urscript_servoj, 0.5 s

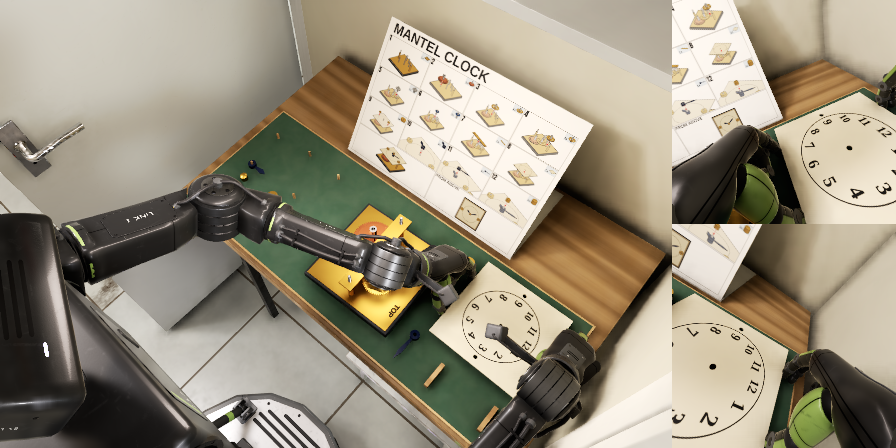R joints 22 24 6 93 24 -79 2, 547 -372 25, 2 5 -100, 99 -10 2, 70, tips 12 5 124, 22 90 125, 6 89 125, -10 40 66, -21 39 60. L joints 66 -5 -87 66 32 -59 88, 548 -178 24, 0 -33 -94, -100 0 0, 48, tips 13 -3 124, 14 -89 125, 6 -44 74, -10 -40 66, -22 -39 60. Torso joints 464. Base. Camera 153 -343 1007, 32 39 -87, 68 -73 -8
servoj([0.3860, 0.4263, 0.1069, 1.6187, 0.4231, -1.3758, 0.0369]) # right
rq_move(70) # right
set_thumb([0.012, 0.005, 0.124]) # right
set_index([0.022, 0.090, 0.125]) # right
set_middle([0.006, 0.089, 0.125]) # right
set_ring([-0.010, 0.040, 0.066]) # right
set_little([-0.021, 0.039, 0.060]) # right
servoj([1.1575, -0.0837, -1.5107, 1.1489, 0.5586, -1.0321, 1.5425]) # left
rq_move(128) # left
set_thumb([0.013, -0.003, 0.124]) # left
set_index([0.014, -0.089, 0.125]) # left
set_middle([0.006, -0.044, 0.074]) # left
set_ring([-0.010, -0.040, 0.066]) # left
set_little([-0.022, -0.039, 0.060]) # left
set_torso([0.464])
set_base([0.000, 0.000, 0.0000])

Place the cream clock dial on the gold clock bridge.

servoj([0.3881, 0.4212, 0.1049, 1.6191, 0.4305, -1.3798, 0.0396]) # right
rq_move(68) # right
set_thumb([0.018, 0.004, 0.124]) # right
set_index([0.025, 0.089, 0.125]) # right
set_little([-0.022, 0.039, 0.060]) # right
servoj([1.1561, -0.0890, -1.5116, 1.1443, 0.5557, -1.0261, 1.5435]) # left
rq_move(153) # left
set_thumb([0.015, -0.010, 0.124]) # left
set_index([0.015, -0.084, 0.125]) # left
set_middle([0.007, -0.044, 0.069]) # left
set_ring([-0.010, -0.040, 0.061]) # left
set_little([-0.020, -0.039, 0.056]) # left
set_base([0.000, 0.000, -0.0001])
